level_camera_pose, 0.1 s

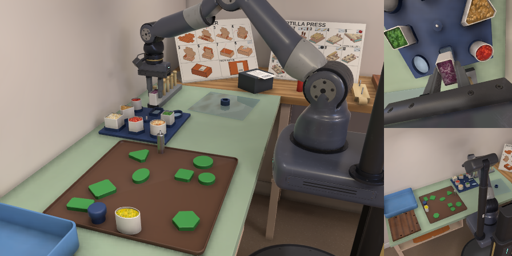R -136 447 1213, -1 100 0, -95 -1 33, 29. Base. Camera 537, 0 44 90, 100 0 0
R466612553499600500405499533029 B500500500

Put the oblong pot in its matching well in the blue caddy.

R466613553499600500405499533016
